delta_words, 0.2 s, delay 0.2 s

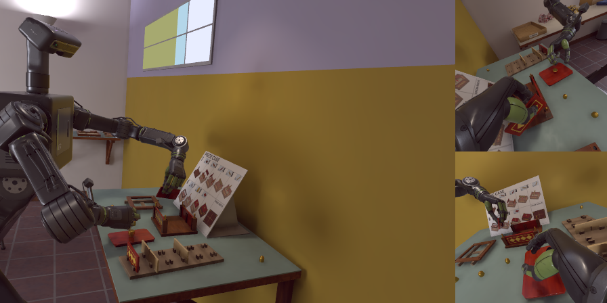R -321 456 1176, -7 53 84, 97 -15 18, 30, tips 15 25 124, 24 70 126, 6 70 126, -10 40 66, -22 39 60. L -224 403 1395, -34 93 -15, -41 0 91, 3, tips 16 -40 123, 21 -62 127, 4 -54 125, -10 -41 66, -22 -39 60. Base. Camera 535, 1 15 99, 100 -10 0

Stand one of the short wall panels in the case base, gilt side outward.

R right 0 tipaway 0 open 1t500500500i500500500m500500500r500500499l500500500 L down 8 away 1 cw 1 close 3t500495498i500502500m500504498r500500500l500500500 B500500500
